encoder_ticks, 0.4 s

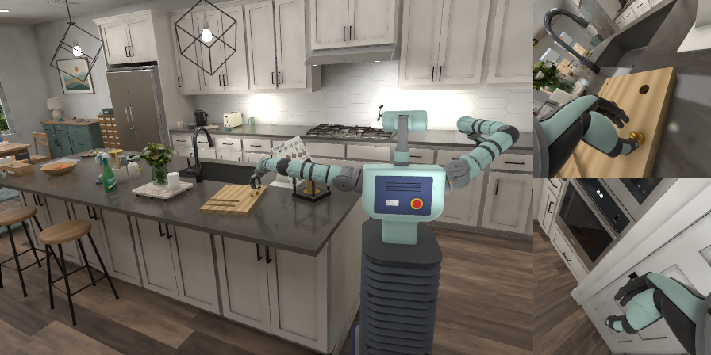R joints 125 82 -111 88 132 -132 162, 494 -459 252, 0 0 -100, -5 -100 0, 26, tips 13 19 105, 20 59 106, 6 58 105. L joints 31 98 -43 56 101 -54 52, 399 786 66, 0 0 -100, -52 -86 0, 27, tips 13 -19 104, 20 -58 105, 5 -59 105. Torso joints 254. Base. Camera -1515 196 786, 92 25 -31, 24 -97 -6
3475,2980,782,3049,3552,543,3886,26,13,19,105,20,59,106,6,58,105,2396,3162,1554,2681,3197,1432,2640,27,13,-19,104,20,-58,105,5,-59,105,254,0,0,2048

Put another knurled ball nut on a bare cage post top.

3475,2980,782,3050,3553,543,3886,27,12,19,104,20,59,106,6,59,105,2385,3160,1550,2687,3192,1447,2645,28,13,-19,105,20,-60,105,5,-60,105,254,0,0,2048
